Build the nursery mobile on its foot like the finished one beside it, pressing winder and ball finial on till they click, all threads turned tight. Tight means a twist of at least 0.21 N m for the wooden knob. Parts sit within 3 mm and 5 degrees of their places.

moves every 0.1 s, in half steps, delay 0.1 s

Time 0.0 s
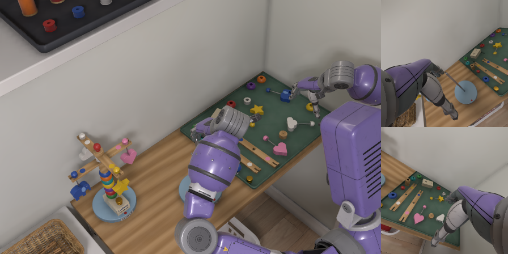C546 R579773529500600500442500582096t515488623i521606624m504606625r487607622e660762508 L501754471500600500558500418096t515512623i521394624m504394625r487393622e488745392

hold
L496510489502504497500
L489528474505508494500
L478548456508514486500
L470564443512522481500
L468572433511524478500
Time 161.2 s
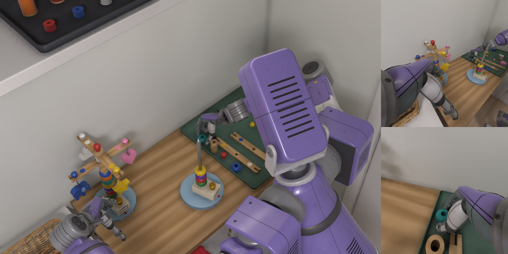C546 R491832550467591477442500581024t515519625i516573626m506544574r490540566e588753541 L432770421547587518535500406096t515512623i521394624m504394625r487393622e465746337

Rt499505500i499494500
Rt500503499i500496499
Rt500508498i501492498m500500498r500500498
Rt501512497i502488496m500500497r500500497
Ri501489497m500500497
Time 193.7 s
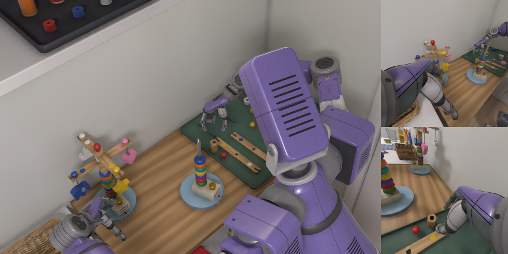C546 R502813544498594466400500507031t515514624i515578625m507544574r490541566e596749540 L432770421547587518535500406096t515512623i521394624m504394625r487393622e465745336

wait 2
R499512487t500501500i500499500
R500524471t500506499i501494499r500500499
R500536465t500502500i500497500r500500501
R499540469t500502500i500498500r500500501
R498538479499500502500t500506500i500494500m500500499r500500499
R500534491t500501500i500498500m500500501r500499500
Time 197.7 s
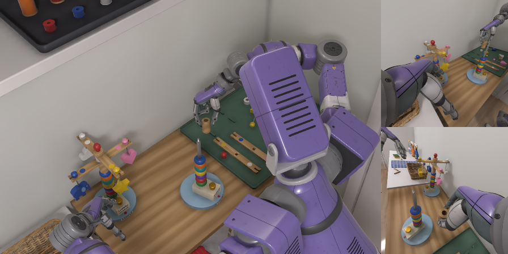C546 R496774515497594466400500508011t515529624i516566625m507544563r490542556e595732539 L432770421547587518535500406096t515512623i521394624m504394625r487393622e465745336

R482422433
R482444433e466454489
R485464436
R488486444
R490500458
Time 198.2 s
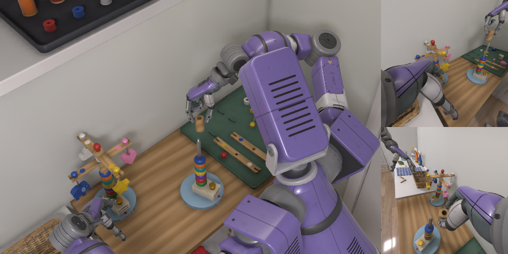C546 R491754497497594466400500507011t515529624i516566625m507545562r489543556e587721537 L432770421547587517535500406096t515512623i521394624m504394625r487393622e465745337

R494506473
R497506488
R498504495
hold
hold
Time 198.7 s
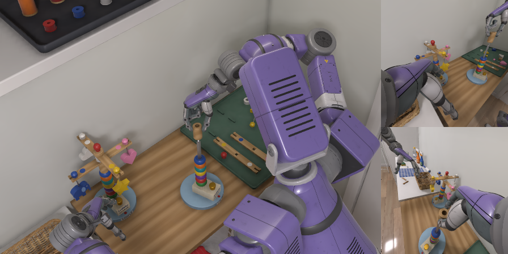C546 R489754490497594466400500507011t515529624i516566625m507545562r489543556e583719537 L432770421547587518535500406096t515512623i521394624m504394625r487393622e465745336

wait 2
R500510500
R503522499502500501500
R503530499
R500532500
R500542500
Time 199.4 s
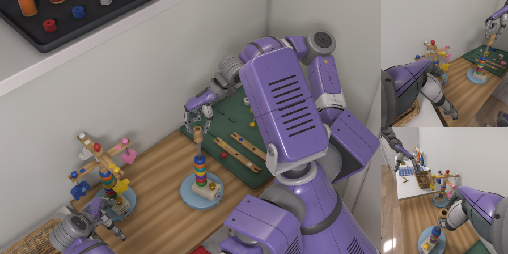C546 R490757490497594467400499507011t515529624i516566625m507545562r489543556e583721537 L432770421547587518535500406096t515512623i521394624m504394625r487393622e465745336

R500554500
R500564500e498520505
R500564500e499520506
R500554500e496518505
R500542500e497514503
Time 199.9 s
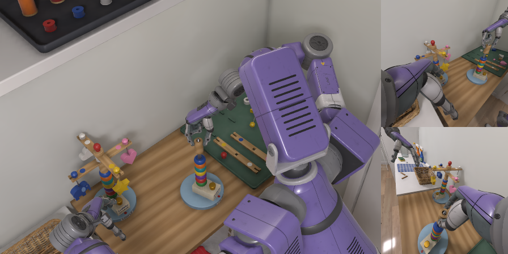C546 R490771490497594467400499507011t515529624i516566625m507545562r489543556e583726539 L432770421547587518535500406096t515512623i521394624m504394625r487393622e465745336

R500528500
R502520501
R500506500
hold
hold
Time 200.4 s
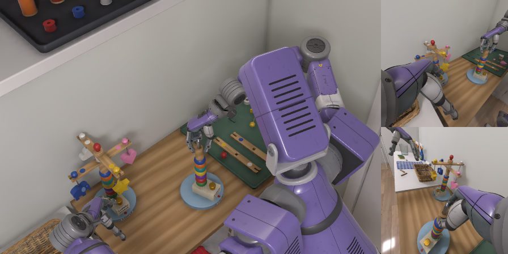C546 R490779490497594466400499507011t515529624i516566625m507545562r489543556e582728539 L432770421547587518535500406096t515512623i521394624m504394625r487393622e465745336

Rt501507499i501494499
Rt499500500i500499500
Rt500499500i500501500
Rt500499500i500501500
Rt500498500i500502500
Rt500497500i500503500
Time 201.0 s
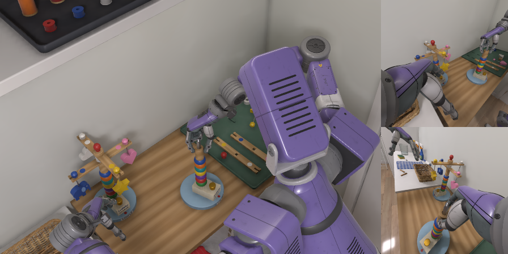C546 R490779490497594467400499507014t516527624i515567625m507545562r489543556e582728539 L432770421547587518535500406096t515512623i521394624m504394625r487393622e465745336

Rt500496500i500504500
Rt500496500m500499504r500499504
Rm500498507r500499505
Ri500501500m500499509r501499505
R505500509500506500500t500499500r501499505
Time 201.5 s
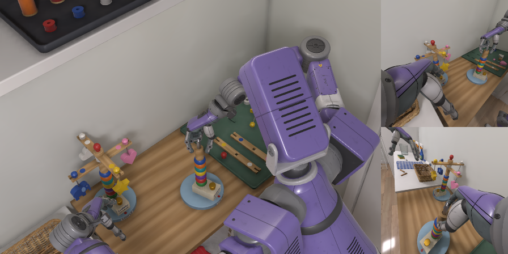C546 R490779490497594467400499507020t515522624i515572625m507544566r489542559e582728539 L432770421547587518535500406096t515512623i521394624m504394625r487393622e465745336

R511498525503520499500m499500505r500499505
R516498538504530500500i500501500r500499504
R517500540505532498500
R514500533505526498500t500499500
R508500521503518499500
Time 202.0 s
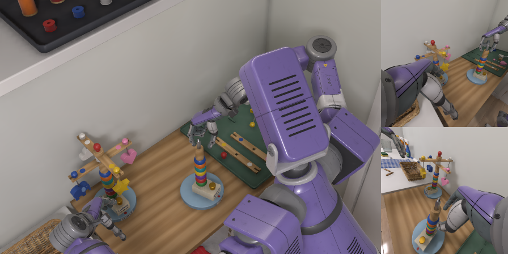C546 R492779496492595469403499522021t515521624i515573625m506543574r490541565e588728539 L432770421547587518535500406096t515512623i521394624m504394625r487393622e465745336

R505500513502510501500
hold
R500500500501502498500
hold
R498500499500500500500
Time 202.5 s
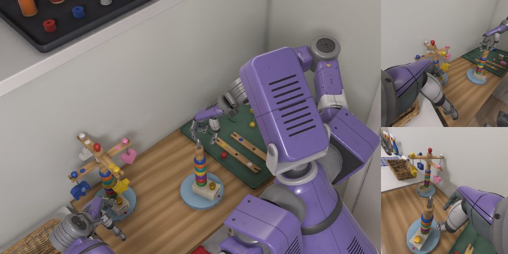C546 R494779500489595472406499534022t515521624i516573625m506543574r490540566e589728539 L432770421547587518535500406096t515512623i521394624m504394625r487393622e465745336

Rt500499501i500502501
Rt500492502i499510502
Rt500481502i499521501
Rt500473499i500525499
Rt500476497i500521497
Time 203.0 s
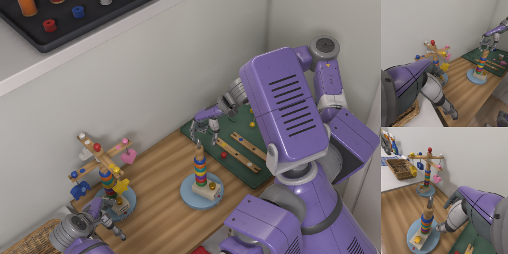C546 R493779500489595472406499534036t515512626i515584627m506543574r490540566e589728539 L432770421547587518535500406096t515512623i521394624m504394625r487393622e465745336

Ri501512497
hold
hold
hold
R507514510503512499500t500505501i499495501
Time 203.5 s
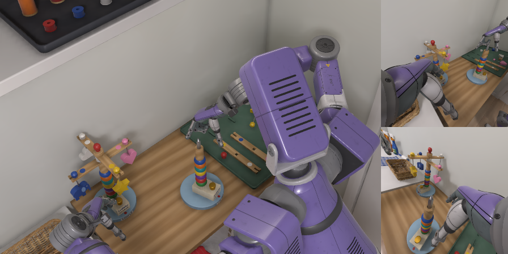C546 R493779500489595472406499534070t515488623i516604624m506543574r490540566e589728539 L432770421547587518535500406096t515512623i521394624m504394625r487393622e465745336

R513528519503526497500t500511501i499489501
R520536524503536497500t500513501i500489500e504508502
R520536524505538498500t500511499i500493499e499506502
R521536522505536498500t500510493i500492491e495506502
R521536522504536495500t500512485i500488483
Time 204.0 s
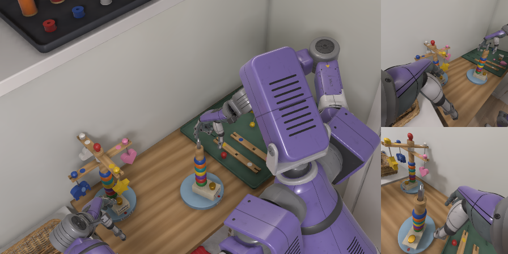C546 R497787505485596479418500557048t515503624i515590625m506543574r490540566e590730539 L432770421547587518535500406096t515512623i521394624m504394625r487393622e465745336

R522534523504538495500t501511484i501490483
R525534522504538495500t501509488i502491490
R526532520504538495500t501509496i501495499
R526530520504536495500t500503498i500499499
R526530520504536495500t500501500i500498500
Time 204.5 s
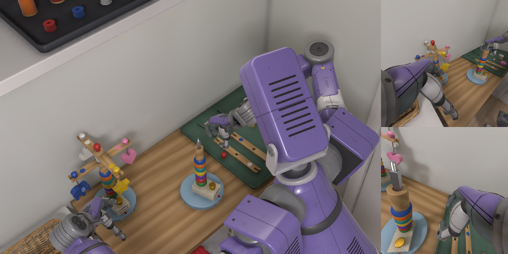C546 R504796511482598488442500581023t516520607i517574608m506543574r490540566e587733540 L432770421547587518535500406096t515512623i521394624m504394625r487393622e465745336

R528532521504538495500t500502499i500496499e478506501
R529530519502538495500
R529528518502538495500t500503500
R531528518501538494500t500501500i500498500
R531526518501536494500t501503500i501495499m500500498r500500499
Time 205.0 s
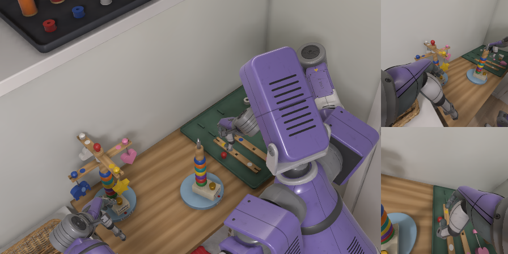C546 R511803517484599496472500596019t516523606i517570607m506543574r490540566e583736540 L432770421547587518535500406096t515512623i521394624m504394625r487393622e465745336

R533526519501538494500t500499500i500499500m500501500r500500501
R534526517501536494500t500501500i500501500e482510496
R535524516501536494500r500500501
R535522516501536494500
R537522516501538494500
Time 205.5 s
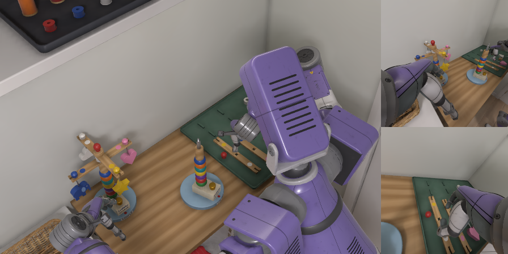C546 R519809521488599500503500600017t517524606i517569607m506544574r490540566e580739541 L432770421547587518535500406096t515512623i521394624m504394625r487393622e465745336

R538522517499538493500
R538520517499538493500
R539520515498536495500
R539520515498536495500e508506501
R539522515498538495500e508506501
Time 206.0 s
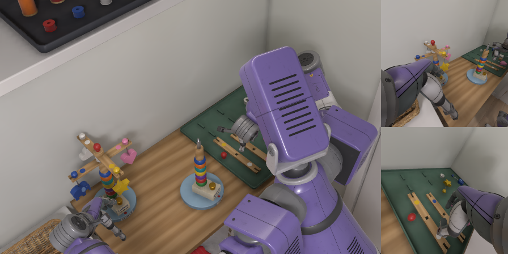C546 R529815525493600502536500593017t517524606i517570607m506544574r490540566e581744541 L432770421547587518535500406096t515512623i521394624m504394625r487393622e465745336

R538520517498538495500
R537518516498536495500
R535520514495534496500
R534518513497532497500
R524512511497522497500
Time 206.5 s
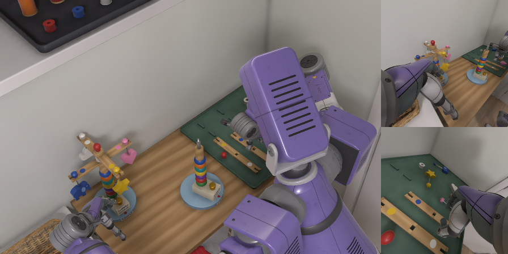C546 R541821530499600501567500574017t517524606i517570607m506544574r490540566e585746541 L432770421547587518535500406096t515512623i521394624m504394625r487393622e465745336

R513506506499512497500
R505504502498506499500
R504502502
hold
hold
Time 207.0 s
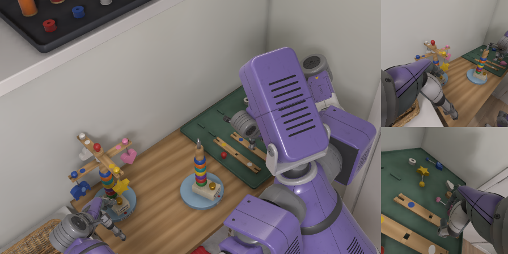C546 R544822531500600500573500568017t517524606i517570607m506544574r490540566e587748541 L432770421547587518535500406096t515512623i521394624m504394625r487393622e465745336

hold
R498518499
R498536499503500499500
R500548500
R500550500
R500544500
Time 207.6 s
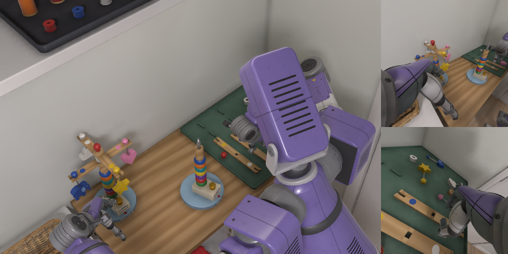C546 R543827531500600501573499568017t517524606i517570607m506544574r490540566e585751541 L432770421547587518535500406096t515512623i521394624m504394625r487393622e465745336

R500536500
R500522500
R501512498
R500506500500502500500
hold
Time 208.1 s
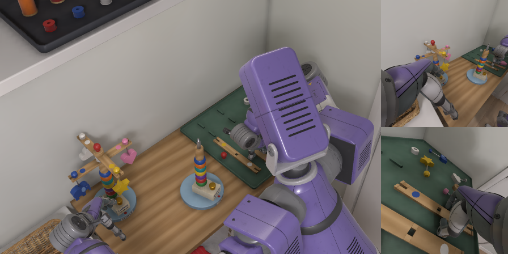C546 R543837531500600501573499568017t517524606i517570607m506544574r490540566e583755540 L432770421547587518535500406096t515512623i521394624m504394625r487393622e465745336

hold
hold
R500502500
R500504500
hold
Rt501499501i500501501
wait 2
Rt501504501i500496501
hold
Ri500495500
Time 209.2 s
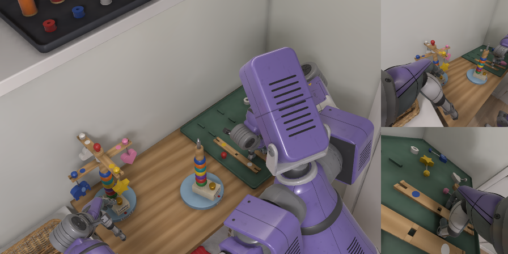C546 R543837531500600501574499567016t517525607i517569607m506544574r490540566e583755540 L432770421547587518535500406096t515512623i521394624m504394625r487393622e465745336

Rt500503500i500495500
Ri500495500
Rt500501499i500498499
Rt501507497i502493497m500500498r500500497
Rt501513494i502488494m500500497
R500490500t501514494i502487493m500500497r500500497
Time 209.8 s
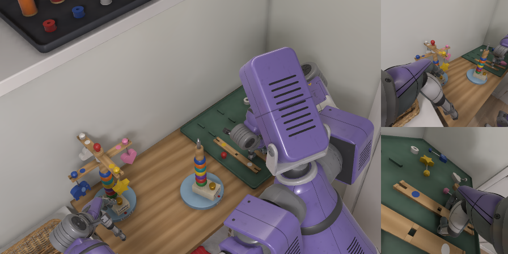C546 R543837531500600501574499567011t517528606i518565607m506544573r490540565e583755540 L432770421547587518535500406096t515512623i521394624m504394625r487393622e465745336

R500466500t502515494i503485493m500500497r500500497
R491436496500494500500i503485493m500500497r500500497
R475414491500482500500m500500497r500500497
R461408485500472500500t501515493m500500497r500500497e484456502
R447410481500466500500e468450499
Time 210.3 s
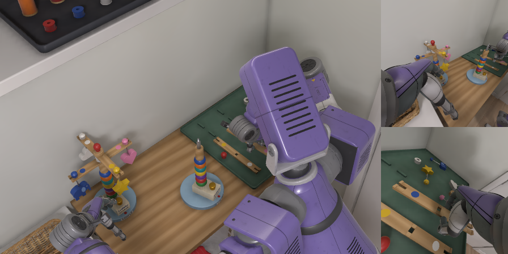C546 R540823529500600501568499573011t518528607i519564608m506544568r490541560e584751541 L432770421547587518535500406096t515512623i521394624m504394625r487393622e465745336

R442416478500464500500m501500497r500501497e461436498
R440414477500462500500e456422491
R443416476498462499500i502485492m500500497e461412485
R442414478500462500500m500501498r500501499e465410480
R442414478500462500500e473424477
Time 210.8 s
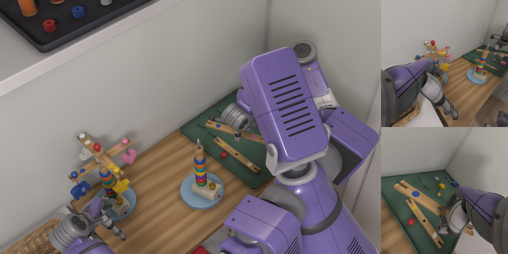C546 R527802524500600501543500590011t518528607i518565608m507544564r490541557e575732539 L432770421547587518535500406096t515512623i521394624m504394625r487393622e465745336

R442414478500462500500e479426473
R442414478500462500500e485432474
R442416478500462500500e489444475
R442416478498462499500e492458479
R442416478498462499500e492462479
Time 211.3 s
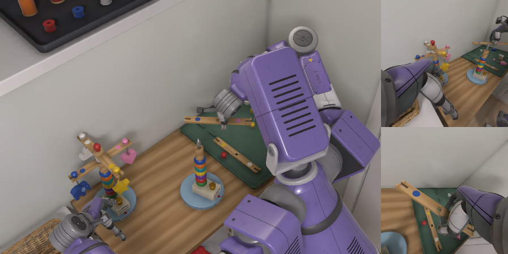C546 R510777518500600501506499600011t518528607i518565608m507545563r490542556e570714533 L432770421547587518535500406096t515512623i521394624m504394625r487393622e465745336

R442412478499462502500
R444416477499462502500
R446424478500462500500
R452434476500462500500
R459448475500462500500
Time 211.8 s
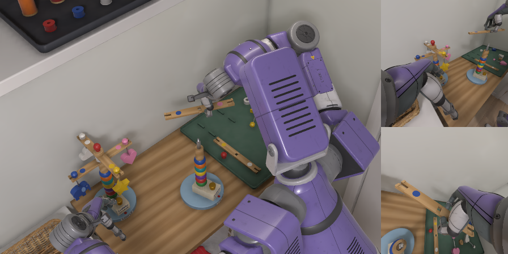C546 R496758513500600500475500597011t518528607i518565608m507545563r490542556e567705528 L432770421547587518535500406096t515512623i521394624m504394625r487393622e465745336

R468464475500462500500
R477480472499464502500
R484496471499464502500
R493512471500462500500
R499526467500460500500
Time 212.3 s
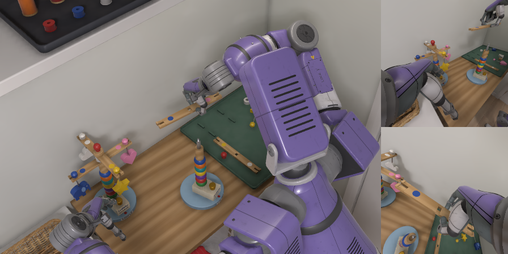C546 R488750505500600500441500581011t518528607i518565608m507545563r490542556e566704527 L432770421547587518535500406096t515512623i521394624m504394625r487393622e465745336

R507538466499462502500
R513550466499464502500
R517556468500466500500
R516550474498474499500
R513538482498482499500
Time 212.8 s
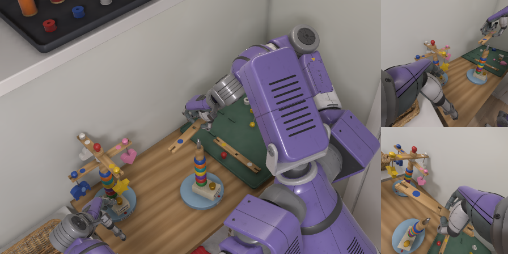C546 R490761496500600501418499557011t518528607i518565608m507545563r490542556e568711531 L432770421547587518535500406096t515512623i521394624m504394625r487393622e465745336

R509524489500488500500
R505514494
R501504498500498500500
hold
R500500500
hold
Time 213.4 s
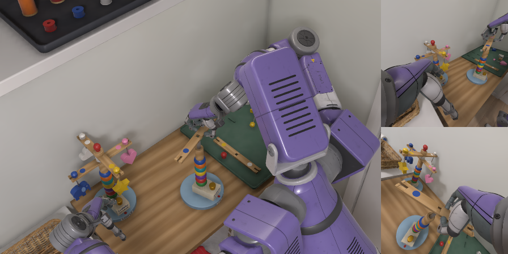C546 R492766494500600500414500551011t518528607i518565608m507545563r490542556e569715533 L432770421547587518535500406096t515512623i521394624m504394625r487393622e465745336

hold
R500506500496496500500
R499512502493492501500
R501514503
R501516503498498499500e504502502
R500516500
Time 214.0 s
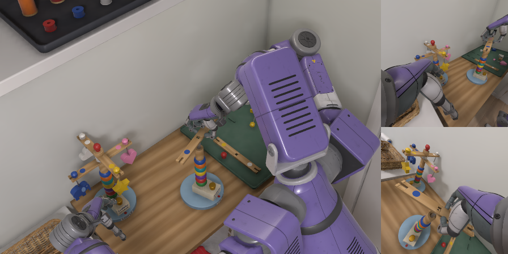C546 R492768494500600497412501548011t518528607i518565608m507545563r490542556e571717535 L432770421547587518535500406096t515512623i521394624m504394625r487393622e465745336

R498514499
R500514500
R500510500
hold
hold
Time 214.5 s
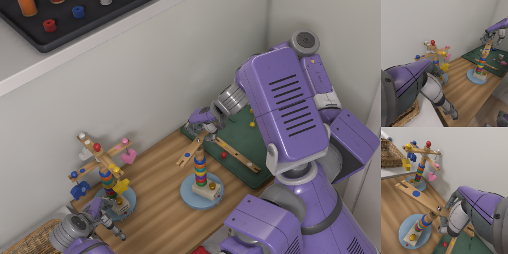C546 R492772494500600497412501548011t518528607i518565608m507545563r490542556e571718535 L432770421547587518535500406096t515512623i521394624m504394625r487393622e465745336

hold
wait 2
R500512500
R500522500
R500526500
R500522500
